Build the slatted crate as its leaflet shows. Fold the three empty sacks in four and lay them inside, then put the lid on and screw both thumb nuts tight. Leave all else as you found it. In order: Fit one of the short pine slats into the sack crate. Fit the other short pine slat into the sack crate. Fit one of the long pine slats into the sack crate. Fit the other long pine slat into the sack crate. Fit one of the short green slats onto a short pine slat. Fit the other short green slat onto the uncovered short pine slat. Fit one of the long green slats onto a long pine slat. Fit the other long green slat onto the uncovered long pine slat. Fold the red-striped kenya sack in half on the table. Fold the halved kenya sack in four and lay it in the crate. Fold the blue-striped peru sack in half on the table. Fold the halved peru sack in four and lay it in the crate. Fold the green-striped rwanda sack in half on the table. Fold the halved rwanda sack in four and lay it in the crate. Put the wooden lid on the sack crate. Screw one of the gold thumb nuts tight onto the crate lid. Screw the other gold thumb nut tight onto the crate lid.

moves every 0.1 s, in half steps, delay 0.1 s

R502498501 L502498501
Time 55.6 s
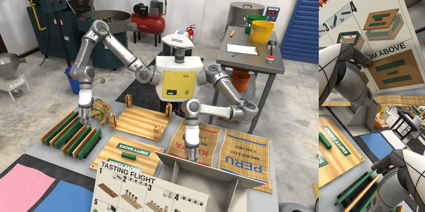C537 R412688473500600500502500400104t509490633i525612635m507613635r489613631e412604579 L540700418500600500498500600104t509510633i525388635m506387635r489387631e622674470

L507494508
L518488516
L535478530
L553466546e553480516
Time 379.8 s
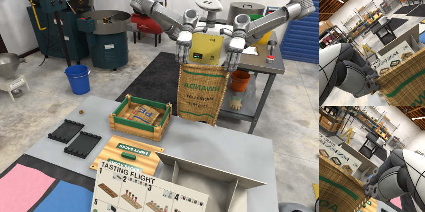C537 R535613492491596473470472409000t518545634i525550634m507555637r488551632e477563587 L587614475490596473531529591000t517457634i526444636m506448636r488448632e684556539

R517532541519500495500t507545472e507494498 L515530539519500492500t507454472
R515534539519500495500t507545472e506494499 L515532539519500492500t507454472
R515532537518500493500t507545472 L515532539518500493500t507454472
R515528537516500495500t507545472 L515528537516500495500t507454472
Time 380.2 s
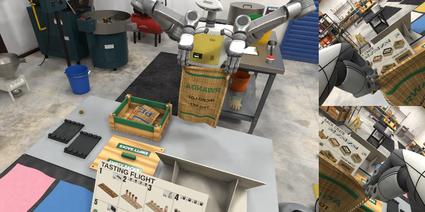C537 R538620500495599484469483406000t518545634i525550634m507555637r488551632e478562587 L590619483495599484532517593000t517457634i526444636m506448636r488448632e686555541

R513524533516500495500t507545472 L513524533515500494500t507454472
R509520527514500495500t507545472 L510520526512500494500t507454472
R507516521510500497500t507545472 L507514521510500497500t507454472
R503510515506500499500t507545472 L505508514507500498500t507454472
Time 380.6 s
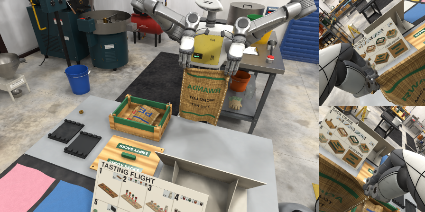C537 R542626507499600497468497405000t518545634i525550634m507555637r488551632e478562586 L594626491499600496532504595000t517457634i526444636m506448636r488448632e687556541

R503504510503500500500t507545472 L503504510504500498500t507454472
Rt507545472 Lt507454472
R500500503501500498500t507545472 Lt507454472
Rt507545472 Lt507454472
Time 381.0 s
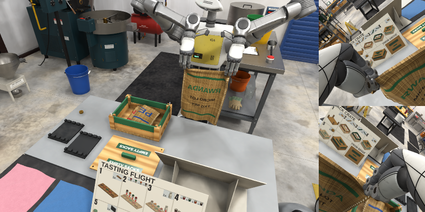C537 R543628509500600500468500405000t518545634i525550634m507555637r488551632e478562586 L594628492500600500532500595000t517457634i526444636m506448636r488448632e687556541

Rt507545472 Lt507454472
Rt507545472 Lt507454472
Rt507545472 Lt507454472
R499496504t507545472 Lt507454472
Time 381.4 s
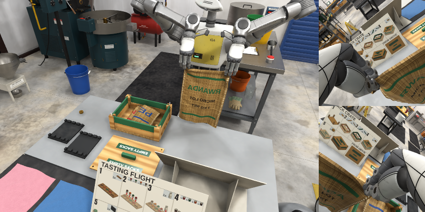C537 R543628509500600500468500405000t518545634i525550634m507555637r488551632e478563586 L594628492500600500532500595000t517457634i526444636m506448636r488448632e687556541

R496496505t507545472 Lt507454472
Rt507545472 L499496502t507454472
Rt507545472 Lt507454472
Rt507545472 Lt507454472
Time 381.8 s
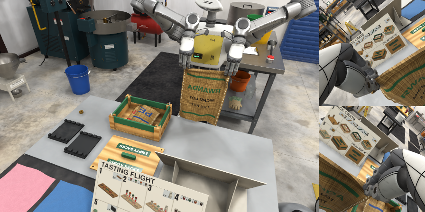C537 R542628510500600500468500405000t518545634i525550634m507555637r488551632e478562586 L594628492500600500532500595000t517457634i526444636m506448636r488448632e687556541

Rt507545472 Lt507454472
R500498503t507545472 Lt507454472
Rt507545472 Lt507454472
Rt507545472 Lt507454472
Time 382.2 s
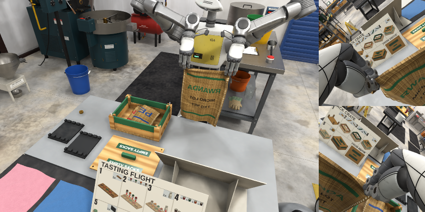C537 R542628509500600500468500405000t518545634i525550634m507555637r488551632e478563586 L594628492500600500532500595000t517457634i526444636m506448636r488448632e687555541

Rt507545472 Lt507454472
R499500502t507545472 L499500502t507454472
R498506496t507545472 L498506499t507454472
R495514491t507545472 L496514492t507454472
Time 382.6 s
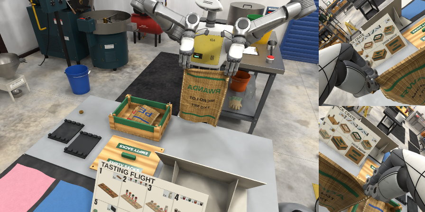C537 R542628509500600500468500405000t518545634i525550634m507555637r488551632e478563586 L594628492500600500532500595000t517457634i526444636m506448636r488448632e687556541

R492526481t507545472 L493526479t507454472e482506481
R490534474t507545472 L491536473t507454472e477510474
R489540469t507545472 L489540469t507454472e475514470
R489540469t507545472 L489540469t507454472
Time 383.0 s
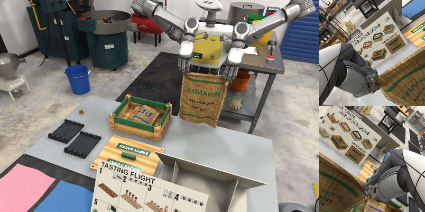C537 R541632506500600500468500405000t518545634i525550634m507555637r488551632e477566583 L593632489500600500532500595000t517457634i526444636m506448636r488448632e684557538

R489540469497500500500t507545472 L487538467499500502500t507454472
R487536467496500502500t507545472 L489536466496500502500t507454472
R486536466496500502500t507545472e502526474 L489534466t507454472
R485534463494500501500t507545472e504526475 L487534465496500502500t507454472
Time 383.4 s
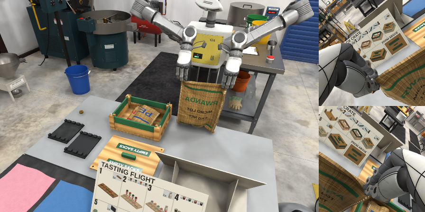C537 R538642498499600499468499405000t518545634i525550634m507555637r488551632e477572578 L590642480500600499532501595000t517457634i526444636m506448636r488448632e680561532

R487534462494500501500t507545472 L487534465495500504500t507454472
R485534463494502501500t507545472 L487534465495500504500t507454472
R487534465494500501500t507545472 L487534462494500501500t507454472
R487534465494500501500t507545472 L487534462494500501500t507454472e472524471
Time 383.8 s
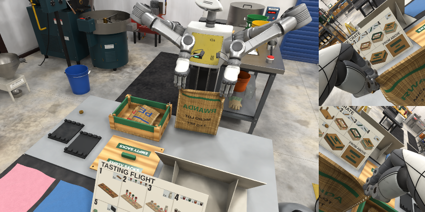C537 R535650489499600497468496405000t518545634i525550634m507555637r488551632e478577573 L587649472498600496532504595000t517457634i526444636m506448636r488448632e676566526

R485534463494500501500t507545472 L485534463495500504500t507454472
R485534463494500501500t507545472 L487532465495500504500t507454472
R487534465494500501500t507545472 L488534463496500502500t507454472
R487534465496500502500t507545472e508532476 L488534463496500502500t507454472
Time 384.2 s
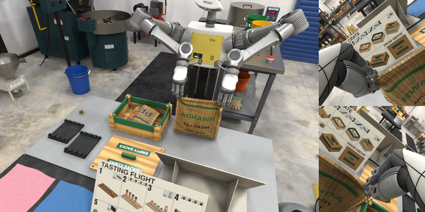C537 R533656482498600494468494405000t518545634i525550634m507555637r488551632e478584568 L585656465498600494532507595000t517457634i526444636m506448636r488448632e671571520

R485536463496500502500t507545472e511530476 L488534463494500501500t507454472
R487534462493500502500t507545472 L487534465493500502500t507454472
R487534465t507545472 L485534463t507454472
R487534465494500501500t507545472 L485534463496500502500t507454472
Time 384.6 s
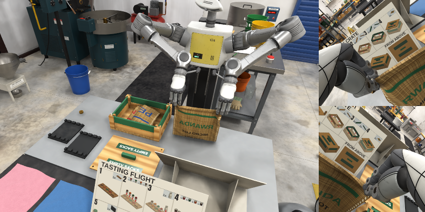C537 R530665472496599491468490406000t518545634i525550634m507555637r488551632e480590564 L582665455497599490532510594000t517457634i526444636m506448636r488448632e667578515

R485534463494500501500t507545472 L488532463496500502500t507454472e474536478
R485534463494500501500t507545472 L487534465495500504500t507454472e474536478
R485534463494500501500t507545472 L488534463493500502500t507454472
R488532463493500502500t507545472 L488534463494500501500t507454472
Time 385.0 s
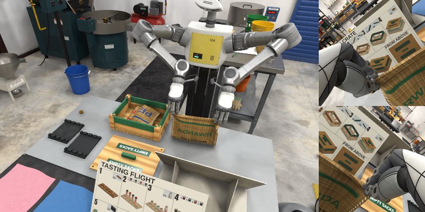C537 R527673464496599488468487406000t518545634i525550634m507555637r488551632e481598560 L578672446496599488532513594000t517457634i526443636m506448636r488448632e662585510

R489534466t507545472 L487532465496500502500t507454472
R489530469496500502500t507545472 L488528470496500502500t507454472
R492522478t507545472e513526487 L492520478496500502500t507454472
R494510488496500499500t507545472e510514490 L494512488t507454472
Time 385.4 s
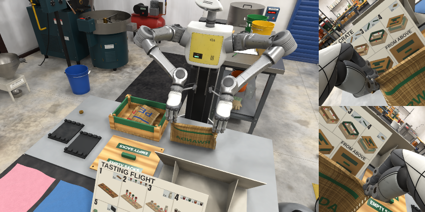C537 R524680455494599485469484406000t518545634i525550634m507555637r488551632e483605556 L576680438495599485532516594000t517457634i526443636m506448636r488448632e658592506

R497502498t507545472e508506493 Lt507454472
Rt507545472e502508497 L502498501t507454472
Rt507545472 Lt507454472
Rt507545472 Lt507454472
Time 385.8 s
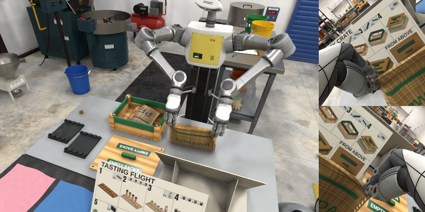C537 R523682453495598483469483407000t518545634i525550634m507555637r488551632e484606555 L575681436494599484532517593000t517457634i526443636m506448636r488448632e657595506

Rt507545472 Lt507454472
Rt507545472 Lt507454472
Rt507545472 Lt507454472
Rt507545472 Lt507454472
Rt507545472 Lt507454472
Rt507545472 Lt507454472
R501498506t507545472 L499498504t507454472
R501500511499500502500t507545472 L501500511497500500500t507454472
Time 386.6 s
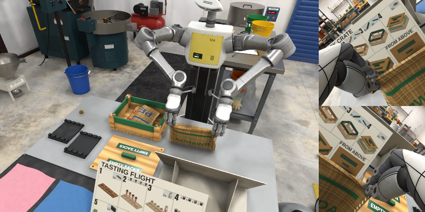C537 R523682453495598483469483407000t518545634i525550634m507555637r488551632e484607555 L575681436494599484532517593000t517457634i526443636m506448636r488448632e657595506

R504504518t507545472 L504502521496498502500t507454472
R508508532496498502500t507545472 L510508533496498502500t507454472
R511510541493498502500t507545472 L511512544494498501500t507454472e518514499
R512512550493498502500t507545472 L514514551493498502500t507454472e520514500
